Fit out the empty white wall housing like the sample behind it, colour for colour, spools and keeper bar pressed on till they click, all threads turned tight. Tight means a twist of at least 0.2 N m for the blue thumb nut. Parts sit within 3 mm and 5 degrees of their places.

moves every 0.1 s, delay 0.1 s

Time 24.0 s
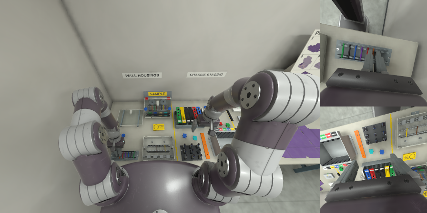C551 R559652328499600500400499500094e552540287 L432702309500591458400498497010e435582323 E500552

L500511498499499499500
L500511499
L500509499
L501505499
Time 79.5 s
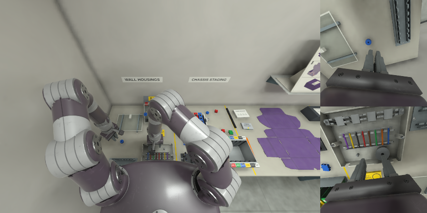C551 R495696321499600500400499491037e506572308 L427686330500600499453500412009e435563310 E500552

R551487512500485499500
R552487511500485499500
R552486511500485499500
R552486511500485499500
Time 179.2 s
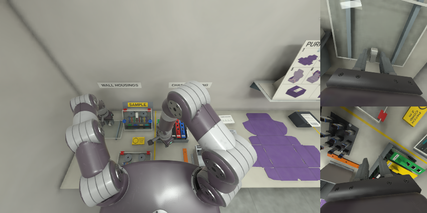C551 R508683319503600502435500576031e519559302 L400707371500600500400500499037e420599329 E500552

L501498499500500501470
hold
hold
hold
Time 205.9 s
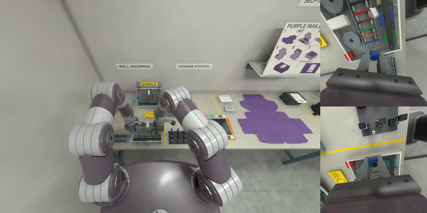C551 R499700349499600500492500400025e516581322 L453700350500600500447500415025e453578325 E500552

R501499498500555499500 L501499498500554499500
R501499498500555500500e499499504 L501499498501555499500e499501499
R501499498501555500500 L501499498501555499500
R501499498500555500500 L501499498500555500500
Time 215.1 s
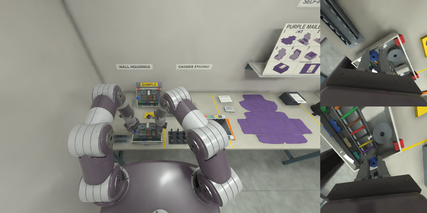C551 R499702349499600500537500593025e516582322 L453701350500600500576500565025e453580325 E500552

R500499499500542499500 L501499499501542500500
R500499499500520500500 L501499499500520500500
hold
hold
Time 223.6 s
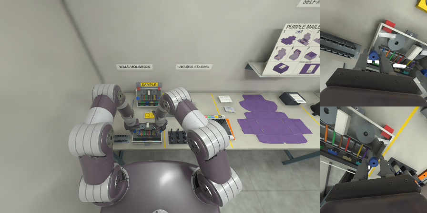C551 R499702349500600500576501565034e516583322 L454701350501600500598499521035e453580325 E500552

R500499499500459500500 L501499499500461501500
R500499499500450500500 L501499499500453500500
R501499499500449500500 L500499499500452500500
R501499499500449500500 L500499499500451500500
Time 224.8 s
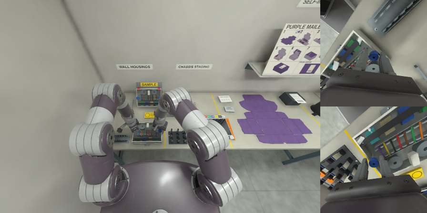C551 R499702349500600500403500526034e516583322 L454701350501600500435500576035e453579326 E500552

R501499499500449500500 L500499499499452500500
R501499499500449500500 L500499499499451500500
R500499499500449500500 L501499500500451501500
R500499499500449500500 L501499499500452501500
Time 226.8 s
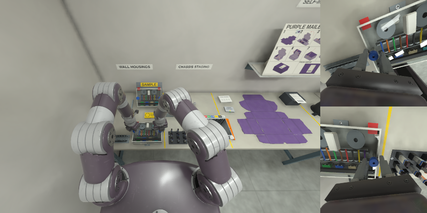C551 R499702349500600500596500527034e516583322 L454701350500600500588500452035e453579327 E500552

R501500499500500500478 L501499499500500500477
hold
hold
hold
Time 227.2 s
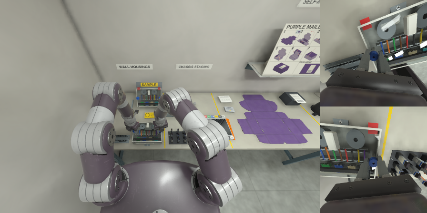C551 R500702349500600500596500527024e516583322 L454701350500600500588500453025e453579327 E500552

R500499499501504500500 L501499499500504500500
R500499499501523500500 L501499499500521500500
R500499499500543500500 L501499499500539500500
R500499499500551500500 L501499499500547499500
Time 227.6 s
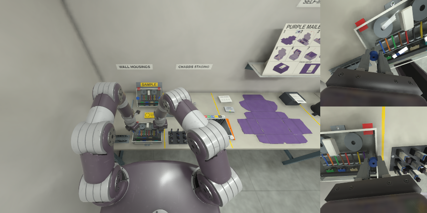C551 R499702349500600500600500504024e516583322 L453701350500600500576500435025e453579327 E500552

R501499499500552500500 L501499499500547499500
R501499499500553500500 L501499498500547499500
R501499499500553500500 L501499498500548499500
R501499499500553500500 L501499498500548500500
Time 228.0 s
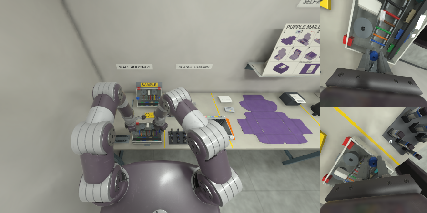C551 R499702349500600500572500431024e516583322 L454701350501600500513500401025e453579326 E500552

R501499499500553500500 L501499498500548500500
R501499499500553499500 L501499498500548499500
R501499499500553499500 L501499498500548499500
R501499498500553500500 L501499498501548500500
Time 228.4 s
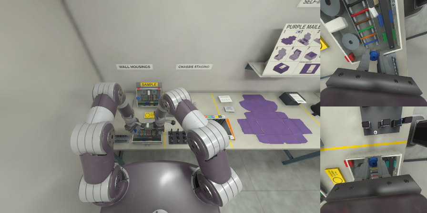C551 R499702349500600500500500400024e516583322 L454701350501600500444500417025e453579326 E500552

R502499498500553500500 L501499498501548500500
R502499498500553499500 L501499498500548499500
R501499498500553499500 L501499498500548499500
R501499498500553499500 L501499498500548499500
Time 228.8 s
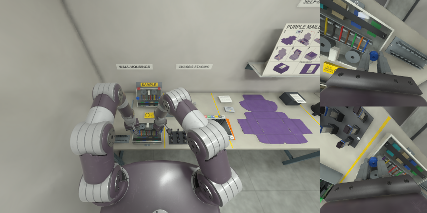C551 R499702349499600500428499430024e516583322 L454701350500600500403500476025e453579326 E500552

R501499498500553500500 L501499498501548499500
R501499497500552499500 L501499498501548499500
R501499497500553499500 L501499498500548499500
R501499497500553500500 L501499498500548500500
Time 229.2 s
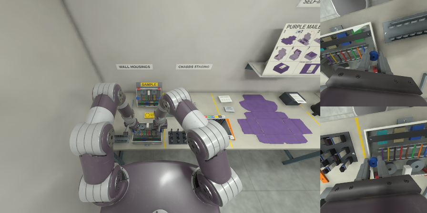C551 R499702349499600500400499503024e516583322 L453701350500600500412500547025e453579325 E500552

R500499497500553500500 L501499498500548499500
R500499497500553499500 L501499498500548499500
R500499497500553499500 L501499498500548500500
R500499498500553500500 L501499498500548500500
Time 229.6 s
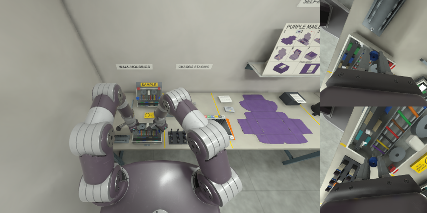C551 R499702349500600500433500575024e516583321 L453702350500600500466500594025e453579325 E500552

R500499498500553500500 L501499498500548499500
R500499498500552500500 L501499498500548499500
R499499498500553500500 L501499498500548500500
R499499498500553500500 L501499498500548500500
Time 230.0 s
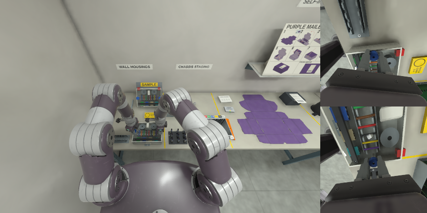C551 R500702349500600500507500600024e516583322 L453702350501600500537500593025e453580325 E500552

R499499498500549500500 L501499498500545499500
R500499499500531500500 L500499499500528499500
R500499499500512500500 L500499499501511500500
R500499499500504500500
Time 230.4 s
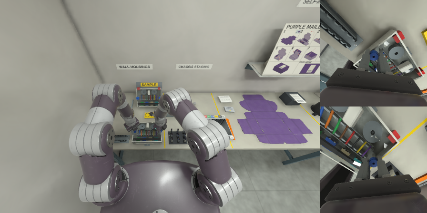C551 R499702349500600500559501581024e516583322 L454702350501600500578499563024e453580325 E500552

hold
L500499499500501500500
hold
L500499499500503500500
L500499499500512500500
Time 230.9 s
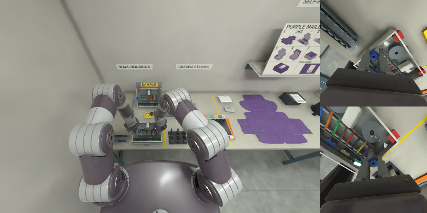C551 R499702349500600500560501580024e516583322 L454702350501600500579499562024e453580325 E500552

L500499499500521500500
L500499499500517500500
hold
hold
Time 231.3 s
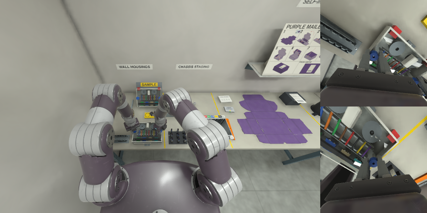C551 R499702349500600500560500580024e516583322 L453702350501600500589499545024e453580325 E500552

R500499499500501500510 L500499499500502500510
hold
hold
hold
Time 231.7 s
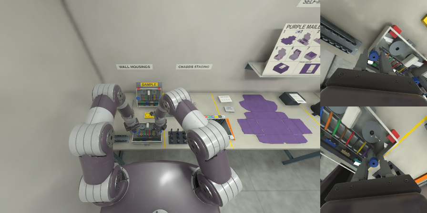C551 R499702349500600500560500580034e516583322 L453702350501600500590499544034e453580326 E500552

R501498499 L501498499
R501491499 L501491499
R502483498 L500484499
R506476496 L495477497
R512472494 L488473493
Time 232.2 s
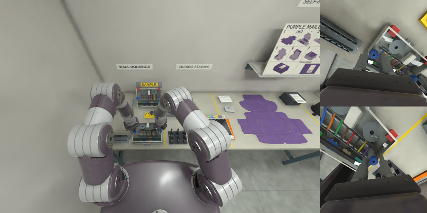C551 R500699349500600500561501580034e517580320 L453698350501600500590499543034e453577324 E500552

R520473490 L480474489
R527478486500500500526 L475477487500500500526
R526483487 L476481489
R521487490 L481486491
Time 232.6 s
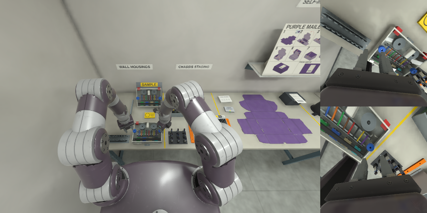C551 R508688346499600500561500580052e523569316 L445687346501600500590499543043e447567317 E500552

R512493494 L490492494
L497497498
hold
hold
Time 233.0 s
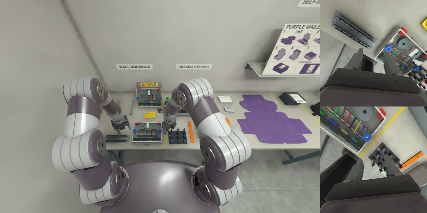C551 R513684343499600500561500580060e527566314 L440684344501600500590499543060e444564314 E500552

hold
hold
hold
hold
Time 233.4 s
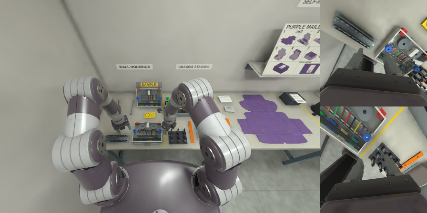C551 R513684343500600500561500580060e527566314 L440684344501600500590499543060e444564314 E500552

hold
hold
hold
hold
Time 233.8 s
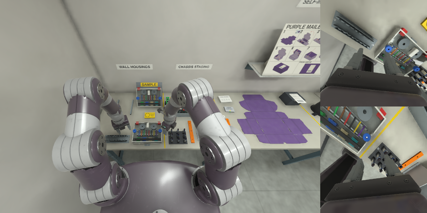C551 R513684343500600500561500580060e527566314 L440684344501600500590499543060e444564314 E500552

done
